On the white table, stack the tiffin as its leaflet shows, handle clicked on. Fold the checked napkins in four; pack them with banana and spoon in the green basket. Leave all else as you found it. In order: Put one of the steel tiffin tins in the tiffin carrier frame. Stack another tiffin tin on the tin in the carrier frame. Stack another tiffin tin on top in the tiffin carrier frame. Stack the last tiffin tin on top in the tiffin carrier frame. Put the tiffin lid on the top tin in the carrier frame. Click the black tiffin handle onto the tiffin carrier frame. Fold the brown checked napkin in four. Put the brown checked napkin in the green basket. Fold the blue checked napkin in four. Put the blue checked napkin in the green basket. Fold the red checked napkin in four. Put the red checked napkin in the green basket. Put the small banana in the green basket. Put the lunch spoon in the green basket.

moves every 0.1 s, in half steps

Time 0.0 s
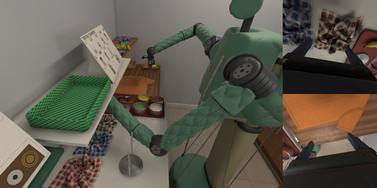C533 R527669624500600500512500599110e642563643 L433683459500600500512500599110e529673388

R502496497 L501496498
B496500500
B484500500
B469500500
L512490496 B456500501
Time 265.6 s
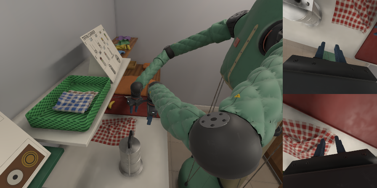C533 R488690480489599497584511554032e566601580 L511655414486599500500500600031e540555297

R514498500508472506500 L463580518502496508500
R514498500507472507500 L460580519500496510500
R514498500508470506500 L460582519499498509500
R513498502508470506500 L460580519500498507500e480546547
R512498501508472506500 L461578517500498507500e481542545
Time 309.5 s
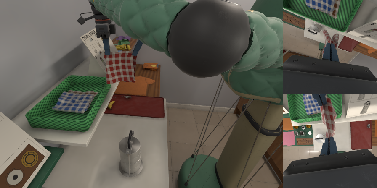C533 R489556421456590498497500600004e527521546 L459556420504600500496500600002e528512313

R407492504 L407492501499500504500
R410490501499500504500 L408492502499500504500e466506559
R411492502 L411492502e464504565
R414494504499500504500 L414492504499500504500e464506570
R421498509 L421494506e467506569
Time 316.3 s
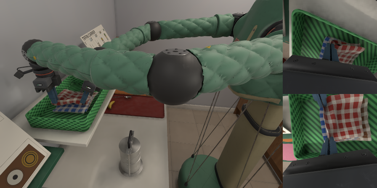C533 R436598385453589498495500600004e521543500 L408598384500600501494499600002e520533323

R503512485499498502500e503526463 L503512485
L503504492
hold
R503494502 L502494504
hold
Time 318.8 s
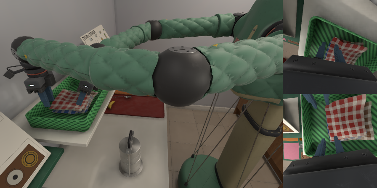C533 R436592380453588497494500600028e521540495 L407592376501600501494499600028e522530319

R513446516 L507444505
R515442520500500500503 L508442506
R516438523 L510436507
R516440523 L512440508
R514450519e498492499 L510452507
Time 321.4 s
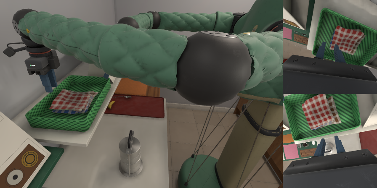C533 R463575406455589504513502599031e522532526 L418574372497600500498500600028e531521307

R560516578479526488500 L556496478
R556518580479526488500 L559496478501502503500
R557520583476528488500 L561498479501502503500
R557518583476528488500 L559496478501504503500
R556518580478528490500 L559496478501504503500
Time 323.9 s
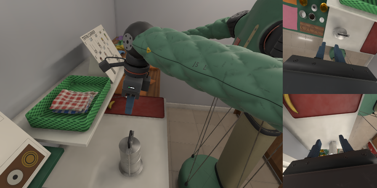C533 R500629500493593463600507498059e590580613 L491577347484599502511500599028e592529258

R504540547491520489500 L539500493
R503526531494514491500 L528500495
R501510516 L516498499
L506498499
hold
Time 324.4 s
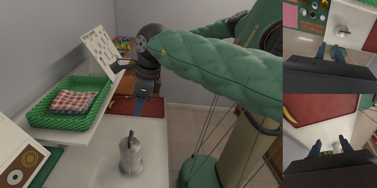C533 R500635507495591460599500488059e595582615 L497577345484599502512500599028e597530256

hold
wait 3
R502498501
hold
hold
hold
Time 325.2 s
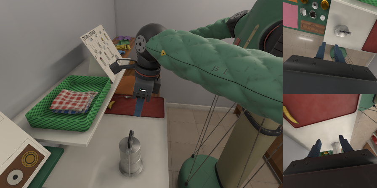C533 R500635507495592460599500488059e595582615 L497577345484599502511500599028e597530256

R503500502 L503498502
R503508502e491510496 L503506502e488508504
R503520502e491522496 L503518502e488520504
R502530501e492536494 L503530502e488534504
R502540501e493544493 L503538502e487538505
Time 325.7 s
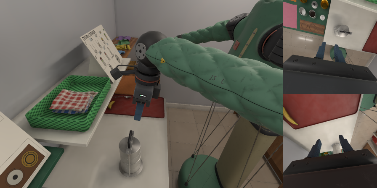C533 R500640507495591460599500488059e595585616 L497583345484599502511500599028e597533256

R502550501e493550493 L503548502e488542504
R503550502e493550493 L502546501e488544504
R503542502e493548493 L503542502e488542504
R503536502e492544494 L503536502e488540504
R503538502e492546494 L503536502e488542504
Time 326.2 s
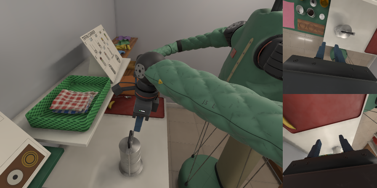C533 R500653507495592460599500488059e595597615 L497595345484599502511500599028e597544256

R502540501e492546494 L503538502e488542504
R502540501e492548494 L503540502e488542504
R502542501e492550494 L503542502e488544504
R503544502e495552494 L503544502e488548504
R503542502e495548494 L502538504e488544504
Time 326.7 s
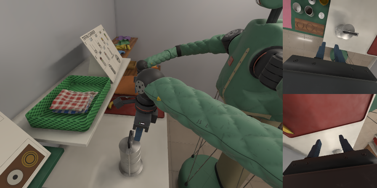C533 R500664507495592460599500488059e595608615 L497606345484599502511500599028e597556256

R502536501e492542494 L503534502e488540504
R502536501e492544494 L502534501e488538504
R502538501e492546494 L502538501e488542504
R503538502e493546495 L503536502e488542504
R502540501e493546495 L503540502e488542504
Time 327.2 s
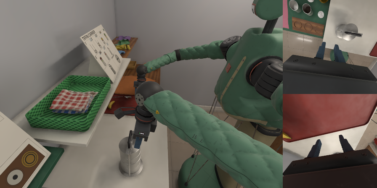C533 R500675507495592460599500488059e595618615 L497617345484599502511500599028e597566256

R502540501e493548495 L503540502e488542504
R502542501e492548494 L502540501e488544504
R503538502e493548495 L503536502e488544504
R503530502e493544495 L503528502e488542504
R502518501e493532495 L503518502e488530504
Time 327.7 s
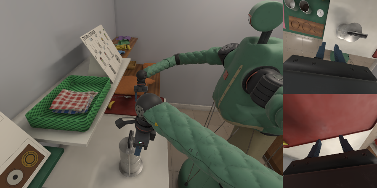C533 R500685507495592460599500488059e595630615 L497627345484599502511500599028e597578256

R502508501e492518494
hold
hold
hold
R491504503
R475508507
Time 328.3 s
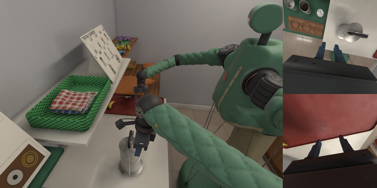C533 R499685507495592460599500488059e595631615 L497627345484599502511500599028e597579256

R455514513
R435520516500500500503
R418518516
R404514519
R398506517
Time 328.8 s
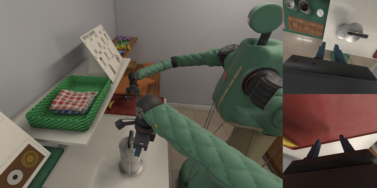C533 R481690510496591460599499488062e585634608 L497627345484599502511500599028e597580256

R399502515
R399498515
R398498517
R398500517
R402498515501500503503
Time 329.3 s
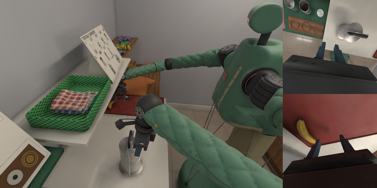C533 R454691514496591460599499488062e569634595 L497627345484599502511500599028e597579256

R410498513
R420498513
R442498511
R463498508
R484498506
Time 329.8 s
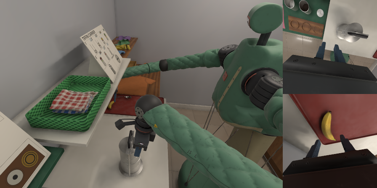C533 R436691517496591460599500488065e558633583 L497627345484599502511500599028e597579256

hold
hold
hold
L502498501
hold
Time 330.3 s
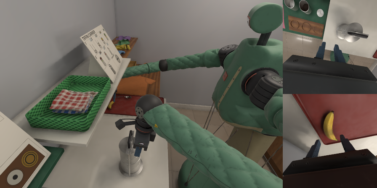C533 R435691517495591460599500488065e557633583 L497627345484599502511500599028e597579256

R500498500
hold
hold
hold
R502506501500500500492
R502516501500500500481
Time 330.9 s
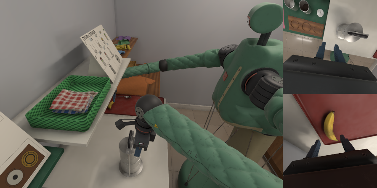C533 R435693517495592460599500488065e557633582 L497627345484599502511500599028e597580256

R503528502
R503530502500500500488
R503530502
R502524501
R502522501
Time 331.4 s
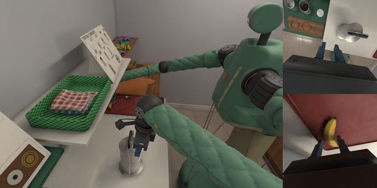C533 R435700517496592460599500488045e557636581 L497627345484599502511500599028e597580256

R502518501
hold
R503500502
hold
hold
R502498501500500500497
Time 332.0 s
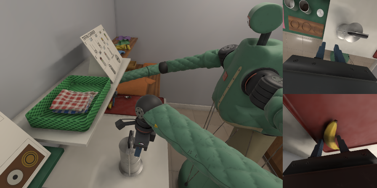C533 R435703517495592460599500488045e557637580 L497627345484599502511500599028e597580256

hold
hold
R503496502499500502497
hold
R503496502500500500497
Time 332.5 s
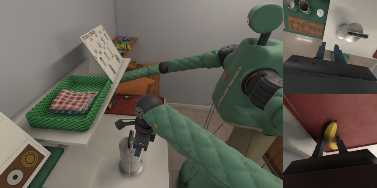C533 R435703517495591460599500488036e558637580 L497627345484599502511500599028e597580256

hold
R502498501500500500497
R502498501
R502496501500502500497
hold
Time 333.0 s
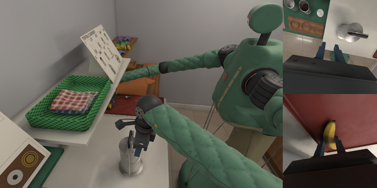C533 R435703517495592460599500488032e557637580 L497627345484599502511500599028e597580256

hold
R503498502500500500497
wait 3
R503484499
R507470500
R516456499
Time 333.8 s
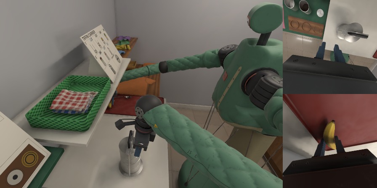C533 R436699517495592460599500487030e557636581 L497627345484599502511500599028e597580256

R530452499
R556462493
R582474491
R597486487
R603488484
